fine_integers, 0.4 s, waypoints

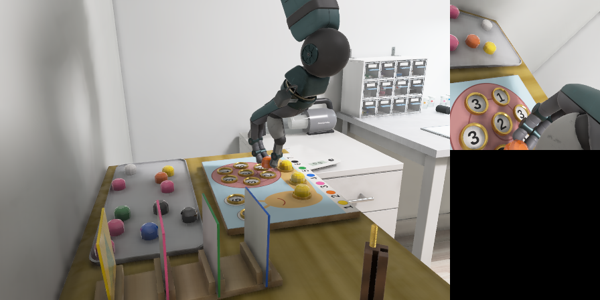R 290 -251 853, 2 -2 -100, 64 -77 2, 19, tips 16 29 124, 21 63 125, 4 63 125. Camera 323 413 1085, 7 -95 -30, -100 -7 -4
28965,-25092,85327,29354,10616,140,1901,1587,2898,12442,2147,6305,12538,398,6294,12535

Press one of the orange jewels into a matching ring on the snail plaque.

28940,-25191,84712,29391,10578,117,435,1613,4096,12118,2088,5602,12331,431,5724,12335
